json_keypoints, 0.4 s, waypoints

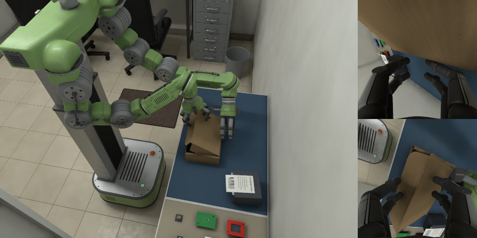R 494 -30 139, 16 7 -98, 89 42 18, 65, tips 19 -41 146, 18 40 146, -18 40 147, -18 -41 146. L 645 -56 75, 10 -70 -71, 15 71 -68, 31, tips 18 24 146, 18 -24 147, -18 -24 147, -18 23 146. Base. Camera 607 -770 1091, -16 60 -79, 98 21 -5
{"right": {"points": [473.7, -38.7, 256.5, 455.9, -47.7, 130.9, 531.2, -12.0, 146.2], "thumb": [18.5, -40.7, 146.1], "index": [18.4, 40.1, 146.4], "middle": [-18.4, 40.3, 146.7], "ring": [-18.4, -40.8, 146.1]}, "left": {"points": [632.2, 28.3, 159.9, 648.5, -37.2, 57.4, 640.9, -74.0, 92.6], "thumb": [17.9, 23.8, 146.2], "index": [18.4, -23.6, 146.6], "middle": [-18.4, -23.9, 146.6], "ring": [-18.4, 23.4, 146.5]}, "base": [0.0, 0.0, 0.000]}

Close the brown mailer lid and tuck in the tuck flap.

{"right": {"points": [489.6, -39.6, 244.1, 472.2, -48.3, 118.3, 547.5, -12.4, 134.0], "thumb": [18.5, -41.4, 146.1], "index": [18.4, 40.5, 146.3], "middle": [-18.4, 41.1, 146.7], "ring": [-18.4, -35.5, 147.0]}, "left": {"points": [632.8, 28.3, 159.5, 649.0, -37.1, 56.9, 641.4, -74.0, 92.3], "thumb": [18.0, 24.0, 146.3], "index": [18.4, -24.4, 146.7], "middle": [-18.4, -23.5, 146.5], "ring": [-18.4, 23.7, 146.6]}, "base": [-0.1, 0.1, 0.000]}
